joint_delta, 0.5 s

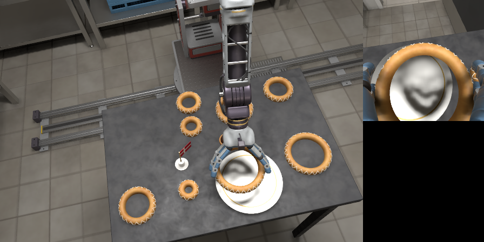R joints 8 59 100 0 -18 90, 884 -95 106, 63 -8 -78, -13 -99 0, 126, tips 19 -82 142, 18 82 142, -18 86 140, -18 -86 140. Torso joints 571. Camera 1222 -245 1075, -49 0 -87, 18 98 -10

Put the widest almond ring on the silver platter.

R472584417506499497500t500500500i500500500m500454512r500547512
